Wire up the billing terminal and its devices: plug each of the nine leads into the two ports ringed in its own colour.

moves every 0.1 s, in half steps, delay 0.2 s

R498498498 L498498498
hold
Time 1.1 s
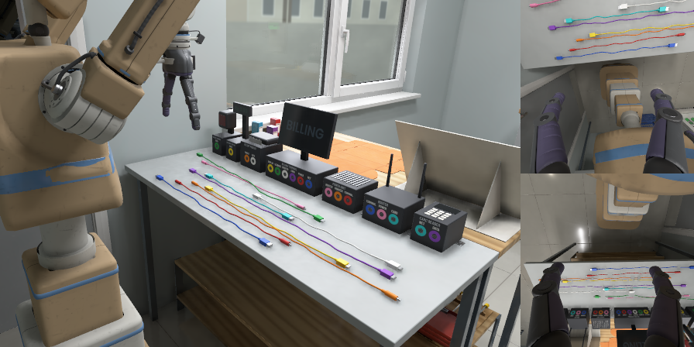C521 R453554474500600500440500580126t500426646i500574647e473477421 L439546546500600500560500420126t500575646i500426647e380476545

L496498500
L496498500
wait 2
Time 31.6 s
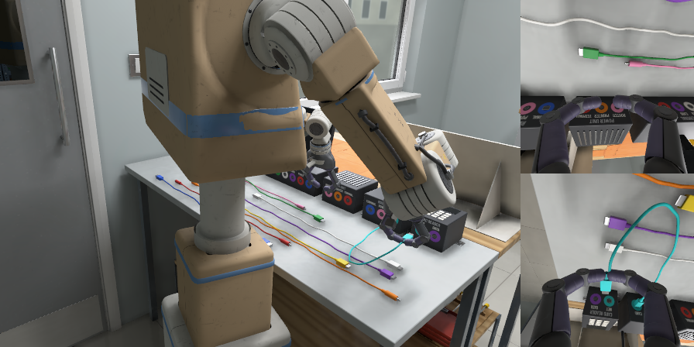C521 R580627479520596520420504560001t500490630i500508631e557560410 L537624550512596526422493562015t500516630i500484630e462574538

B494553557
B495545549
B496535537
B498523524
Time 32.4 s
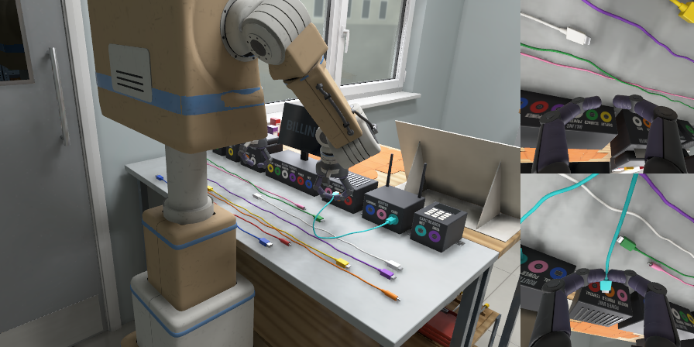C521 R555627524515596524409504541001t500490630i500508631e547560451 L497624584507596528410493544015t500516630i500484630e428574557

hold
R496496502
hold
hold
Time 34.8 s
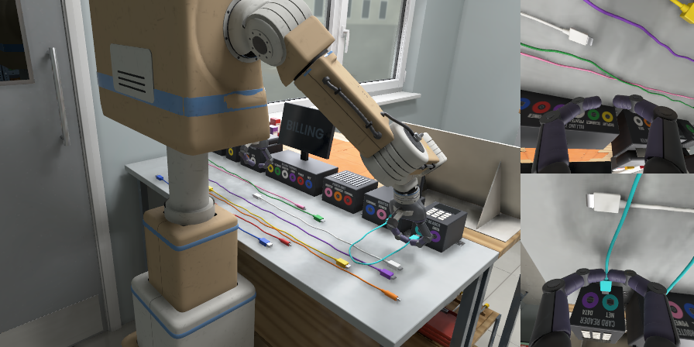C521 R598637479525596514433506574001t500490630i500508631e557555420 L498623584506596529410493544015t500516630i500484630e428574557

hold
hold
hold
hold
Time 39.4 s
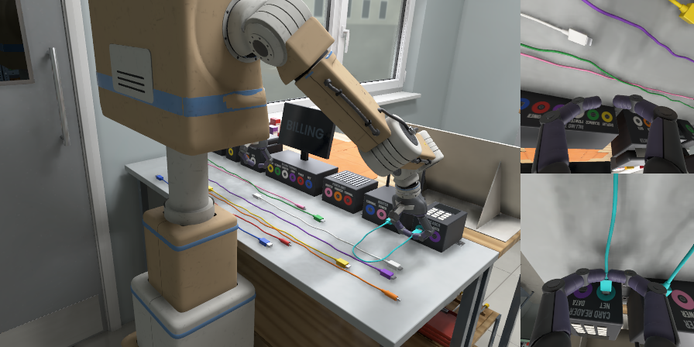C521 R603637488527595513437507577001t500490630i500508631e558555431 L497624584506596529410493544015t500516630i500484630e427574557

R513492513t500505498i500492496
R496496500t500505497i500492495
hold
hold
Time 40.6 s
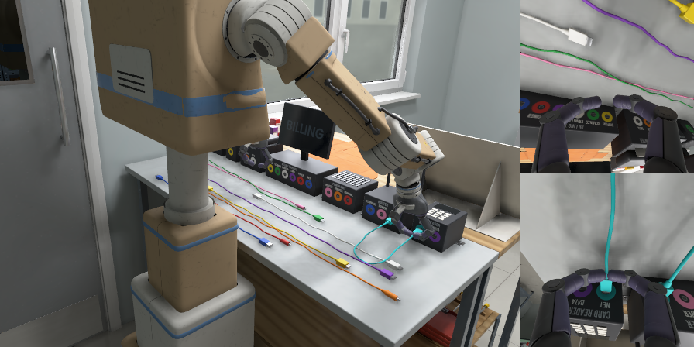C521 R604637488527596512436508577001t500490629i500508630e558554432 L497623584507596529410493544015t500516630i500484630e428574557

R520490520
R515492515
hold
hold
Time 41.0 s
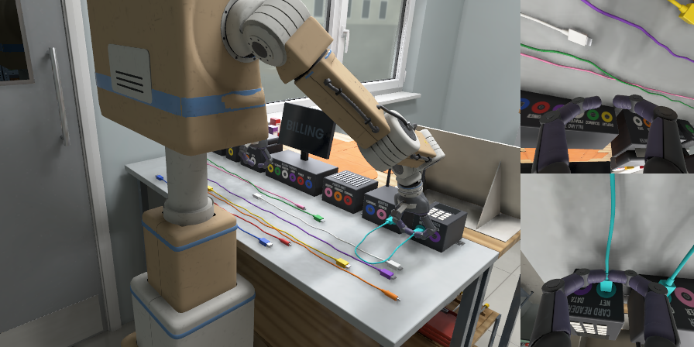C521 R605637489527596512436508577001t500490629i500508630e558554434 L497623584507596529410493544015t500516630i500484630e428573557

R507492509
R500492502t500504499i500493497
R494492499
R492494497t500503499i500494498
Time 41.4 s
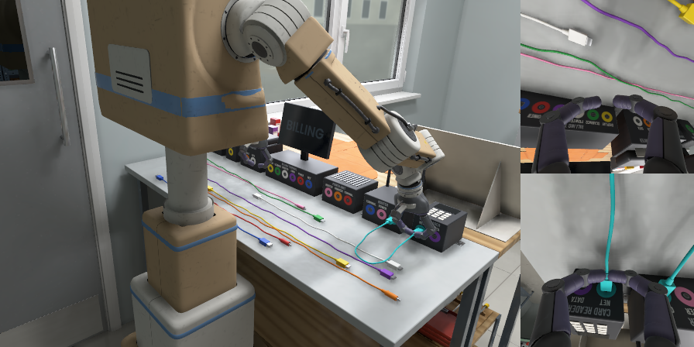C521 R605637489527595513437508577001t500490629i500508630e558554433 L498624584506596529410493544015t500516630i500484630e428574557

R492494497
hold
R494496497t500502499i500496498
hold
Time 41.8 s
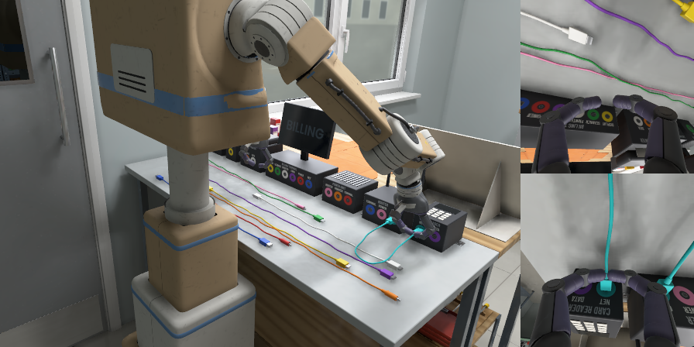C521 R604637489527595513437507577001t500490630i500508631e558555432 L498624584506596529410493544015t500516630i500484630e427574557

Rt500503499
Rt500501499i500499498
R494492497t500497499i500504499
R488476495500502500500t500495500i500507500 L496498504500494500500
R483458490500508500500t500495500 L493498509500488498500
R475446484502522500500 L489498515500480498500
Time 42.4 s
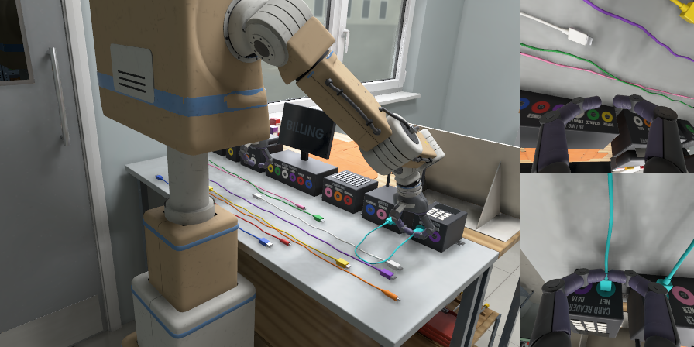C521 R604636489527595513437507577004t500488629i500509630e558555430 L497624584506596529410493543015t500516630i500484630e427574557

R470446477502536500500i500502500 L486498519500474498500
R474460474502546500500 L484498523498468498500
R478478478502552502500 L483500527498466498500
R482490482502552502500 L483500527500466498500
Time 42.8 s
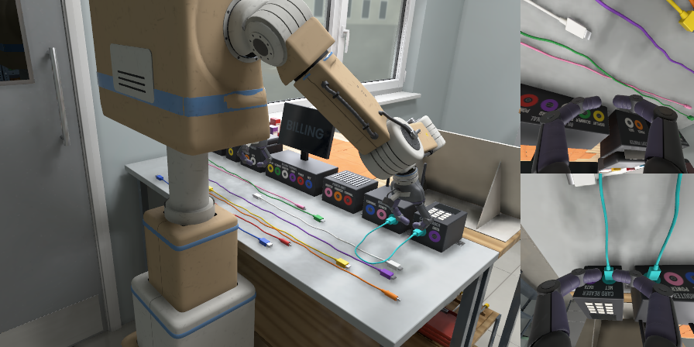C521 R598625484530595508458506590014t500484630i500515631e556557427 L495624588502596529403494524015t500516630i500484630e428573558

R487492485502552500500e481518530 L483500527500464496500
R489494487504552500500e456534544 L483502527500462496500
R487496487504552502500e443542549 L481504526500464498500
R487500485502552502500e450532542 L481502526500464498500
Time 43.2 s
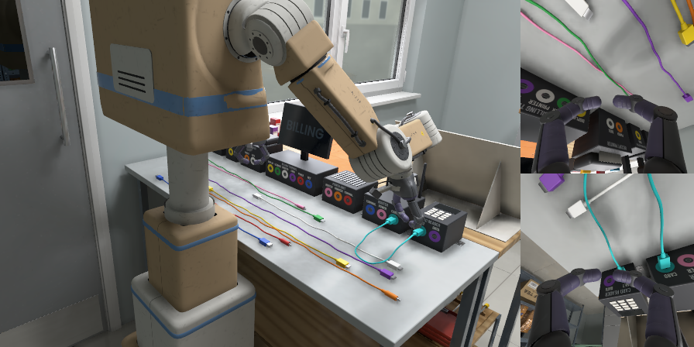C521 R596623480530595499496502600014t500484630i500515631e550562433 L492625594496596528400497497015t500516630i500484630e428572560

R491500487500552500500e461522529 L483504527500464498500
R491500489500550500500e470514515 L484506525500466498500
R491502487502552500500e481508508 L483504527500464496500
R491504487502552498500 L484504525500464496500
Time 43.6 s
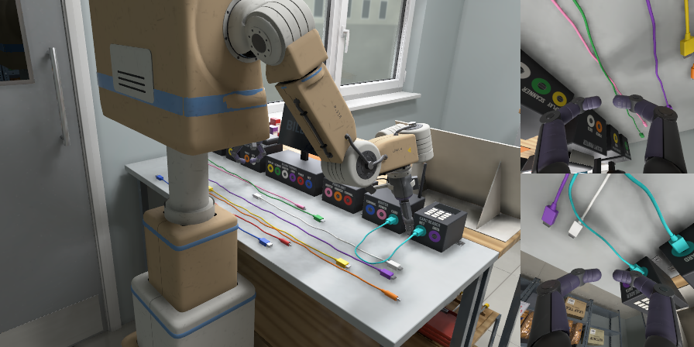C521 R594624478526596490530502595014t500484630i500515631e540568440 L488626599490596526404498473015t500516630i500484630e430571562

R491506485502550498500 L486506523498466498500
R491508485504546500500 L488506521498472498500
R491510485504542500500 L488504517500478498500
R491510489502532500500 L491502511502482498500
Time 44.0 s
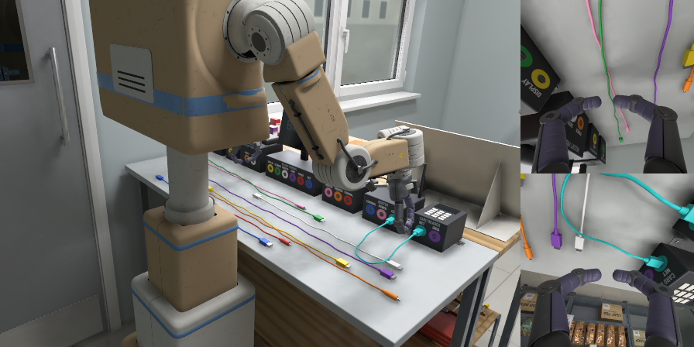C521 R593626474521596482564500577014t500484630i500515631e538569440 L485628605486597522414499448015t500516630i500484630e432570564

R493508491500522500500 L491502509500488500500
R496502496500512500500 L495500506500494500500
L498498500
L498496498
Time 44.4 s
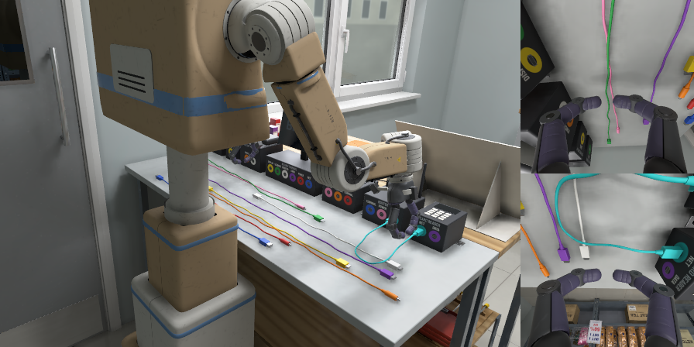C521 R591628472516597479580500560014t500484630i500515631e538569440 L484629608484597520421500438015t500516630i500484630e432569565

R496496498
hold
hold
hold
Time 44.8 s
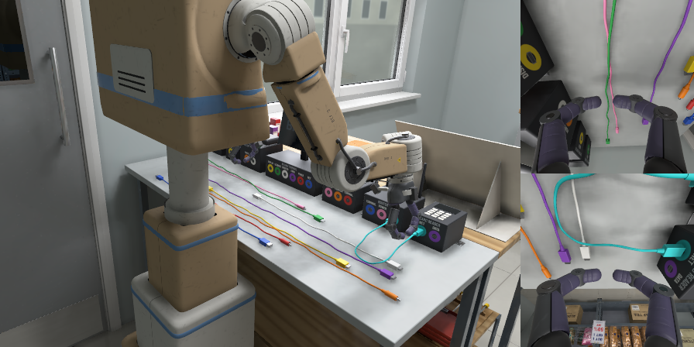C521 R591628472516597479580500560014t500484630i500515631e538569440 L484629608484597520421500439015t500516630i500484630e432569565

hold
hold
R500496498 L500496498
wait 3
B500503500
B500510500
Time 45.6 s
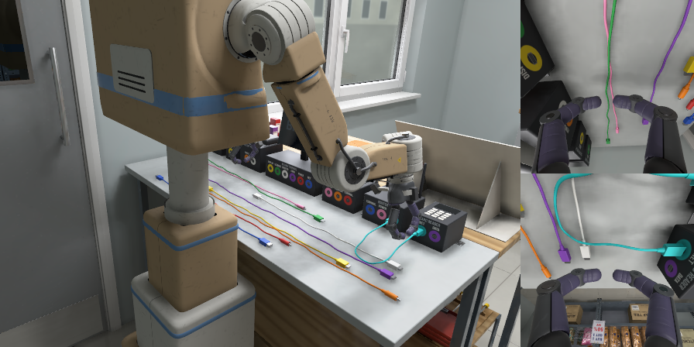C521 R592628472516597479580500560014t500484630i500515631e538569440 L484629607484597520421500439015t500516630i500484630e432569565

B500521499
B501533499
B501543499
L496500502 B501552499
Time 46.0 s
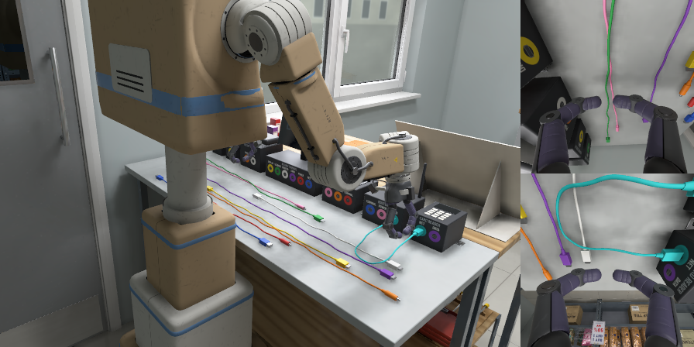C521 R588629476515597480580500560014t500484630i500515631e532569447 L480628612484596521421500439015t500516630i500484630e427569571

B502558498
B502562498
B502565498
B501566499
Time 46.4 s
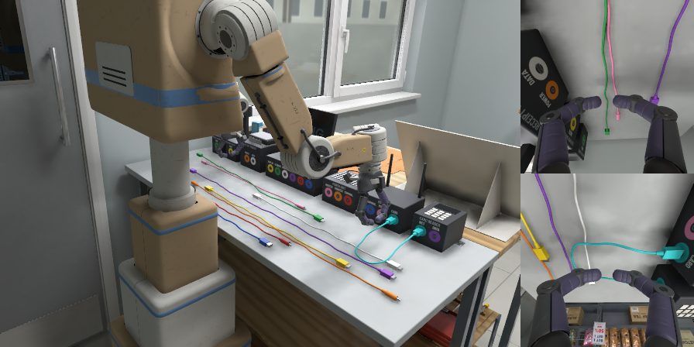C521 R570628497515597479580500560014t500484630i500515631e517569465 L464629633484597521421500439015t500516630i500484630e412569591

B501562499
B501559498
B501554498
B501545499
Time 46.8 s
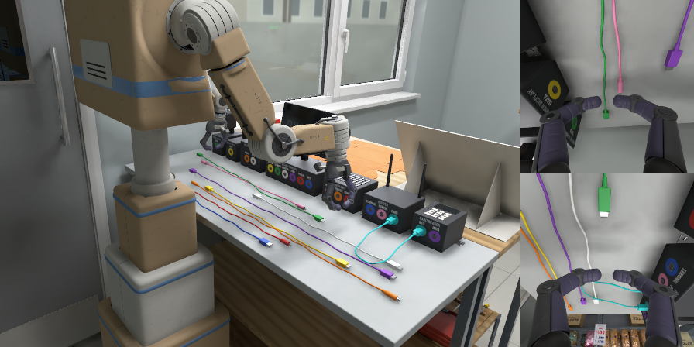C521 R555628516516597479580500559014t500484630i500515631e499569486 L448629652484597521420500439015t500516630i500484630e395569612

B501537499
B501525500
B501515500
hold
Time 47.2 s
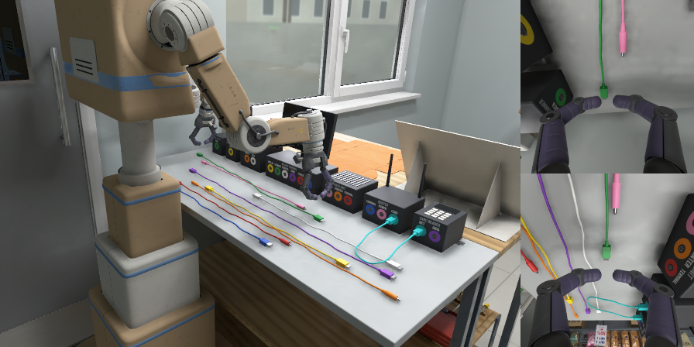C521 R542628531516597479581500559014t500484630i500515631e489569499 L437629667484597520420500440015t500516630i500484630e385569625

hold
hold
hold
hold
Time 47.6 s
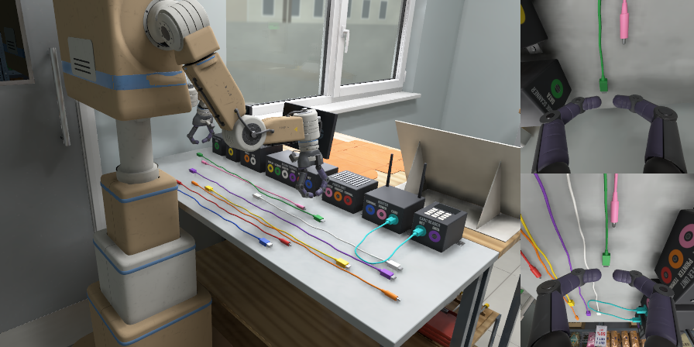C521 R542628531515597479581500559014t500484630i500515631e488569500 L437629668484597521420500440015t500516630i500484630e384569626

R498500500 L498502500
R498506498 L498506498
hold
hold
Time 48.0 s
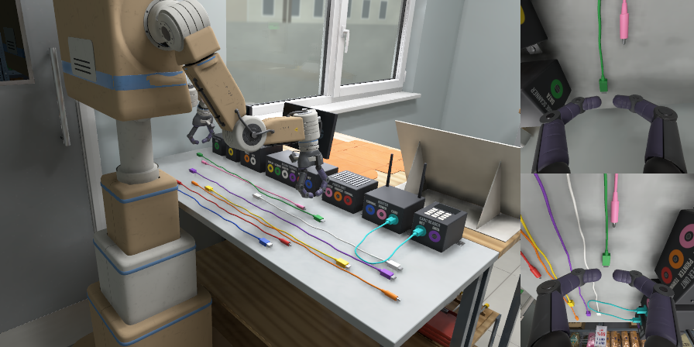C521 R542629531515597479581500559014t500484630i500515631e488569499 L436630668484597521420500440015t500516630i500484630e384569626

L498498500
hold
hold
hold
R498516498 L502516502
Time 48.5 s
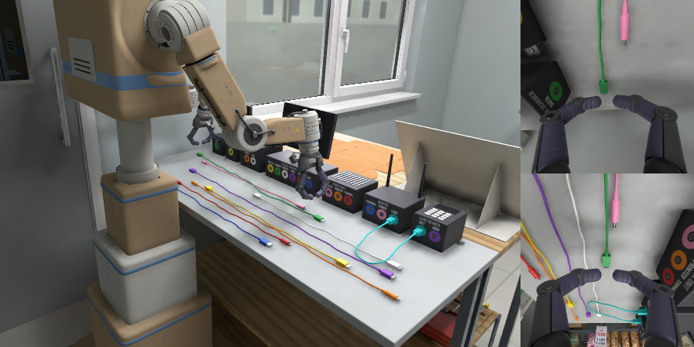C521 R542630531515597479581500559014t500484630i500515631e488569499 L436630668484597521420500440015t500516630i500484630e384569626

R498538498 L505536507500502500500
R498546496 L505542507
R498546496 L502544502
R498538498 L500538500
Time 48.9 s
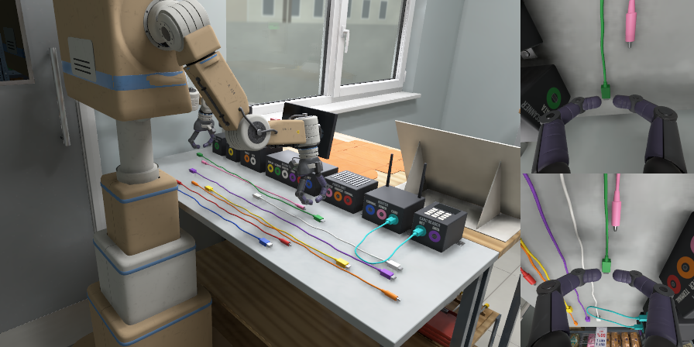C521 R542637531515597479581500559014t500484630i500515631e491568497 L437637669484597521420499440015t500516630i500484630e387568626

R496530498 L498530500
R498522498 L498522500
R498514498 L498514498
R498506500 L498506498
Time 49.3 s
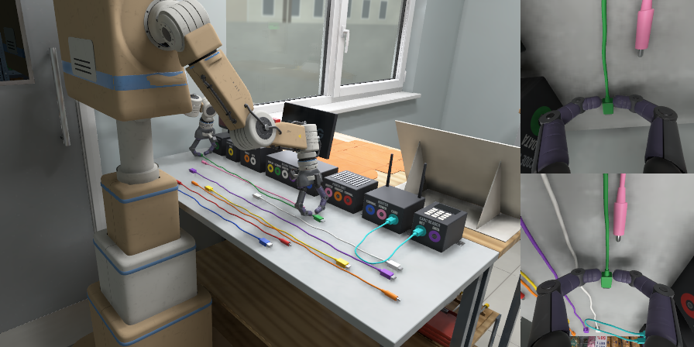C521 R542645530515597479581500559014t500484630i500515631e494566496 L438645669484597521420499440015t500516630i500484630e390567626

hold
R496498500 Li500500501
Rt500500501
Ri500501501
hold
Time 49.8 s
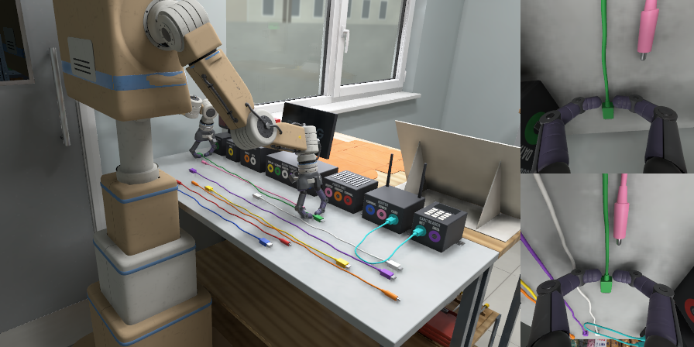C521 R542645530515597479581500559013t500485630i500515630e494566496 L438645669484597521420500440014t500516630i500485630e390567626

hold
Rt500505501i500495501 Lt500496501i500504501
Ri500495500 L496498500
Rt500504500i500495500 Lt500496500i500505500
Rt500503500i500495500 Lt500496500i500505500
Rt500503500i500495500 Li500505500
Rt500498500i500499500 Lt500502500i500500501
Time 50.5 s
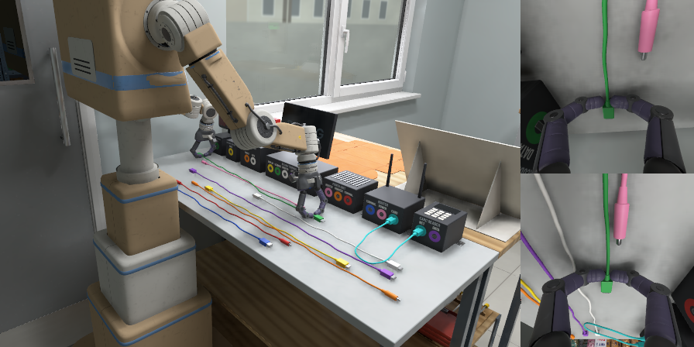C521 R542645530515597479581500559003t500490630i500510630e494566496 L438645669484597521420500440004t500511630i500490630e390567626

Rt500501499i500495498 Lt500499499i500504498
Rt500504498i500492496 Lt500497498i500507496
Rt500505498i500492496 Lt500495497i500508495
hold
